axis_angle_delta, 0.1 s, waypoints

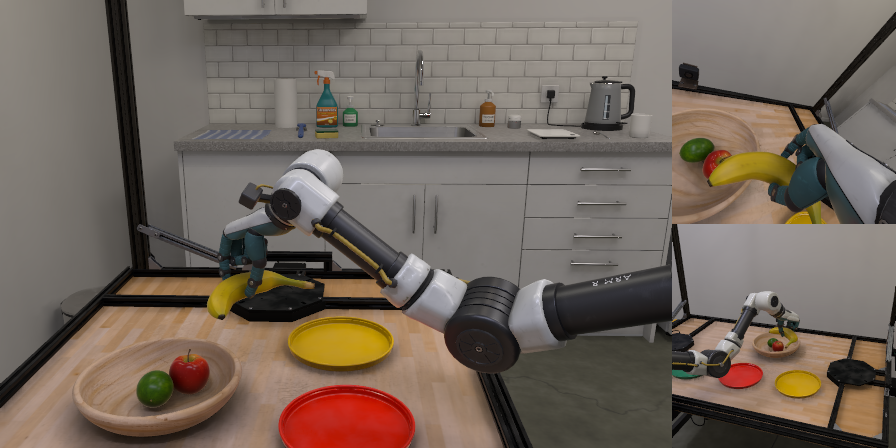R 671 -511 909, 17 5 -98, 78 -61 11, 24, tips 15 21 125, 15 73 126, 6 45 63, -10 43 57, -22 41 52. Camera 482 369 1261, 4 -96 -28, -100 -4 0

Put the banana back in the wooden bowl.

position: 4.9 2.7 0.5; rotation: 0.28 0.52 0.81 1.4; gripper: 0.8; thumb: 0.1 1.0 -0.2; index: 0.1 -1.0 -0.2; middle: 0.0 0.0 0.0; ring: 0.0 0.0 0.0; little: 0.1 0.0 0.1
